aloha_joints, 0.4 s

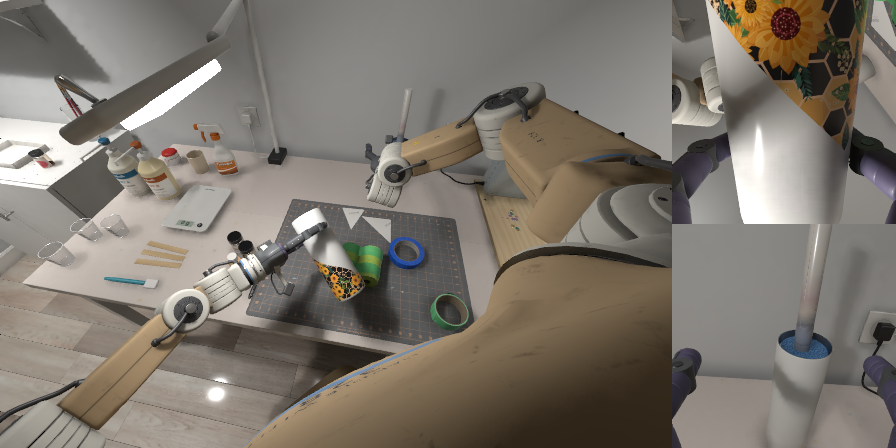R joints 83 50 -119 93 -45 -88 -105, 518 -554 1012, 66 -74 -15, -74 -67 8, 116, tips 0 -67 147, 0 65 147. L joints 46 -5 -74 53 -15 27 6, 398 -215 981, 8 -100 -2, 50 6 -87, 64, tips 0 44 145, 0 -36 146. Torso joints 562. Camera 82 -47 1428, 53 -37 -76, -58 -82 0
[0.801, -0.085, -1.293, 0.923, -0.262, 0.477, 0.101, 0.51, 0.000, 0.044, 0.145, 0.000, -0.036, 0.146, 1.445, 0.881, -2.082, 1.618, -0.783, -1.541, -1.826, 0.92, 0.000, -0.067, 0.147, 0.000, 0.065, 0.147, 0.562]

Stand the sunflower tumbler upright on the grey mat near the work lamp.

[0.855, -0.087, -1.370, 0.895, -0.181, 0.494, -0.086, 0.39, 0.000, 0.002, 0.133, 0.000, 0.022, 0.115, 1.470, 1.085, -1.820, 2.118, -1.017, -1.390, -2.036, 0.95, 0.000, -0.068, 0.146, 0.000, 0.068, 0.147, 0.562]
